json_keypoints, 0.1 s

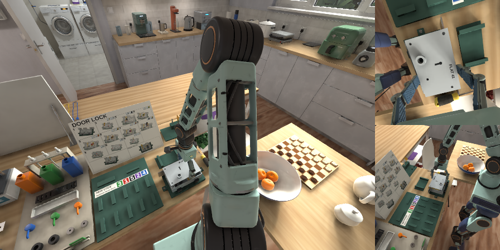R 387 -42 78, 1 1 -100, 99 12 1, 108. Base. Camera -3 104 771, 67 -27 -69, -37 -93 0
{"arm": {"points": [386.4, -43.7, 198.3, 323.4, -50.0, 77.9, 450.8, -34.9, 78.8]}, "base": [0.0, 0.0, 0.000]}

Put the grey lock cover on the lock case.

{"arm": {"points": [377.7, -45.0, 193.4, 318.8, -50.3, 73.2, 436.9, -36.3, 73.6]}}
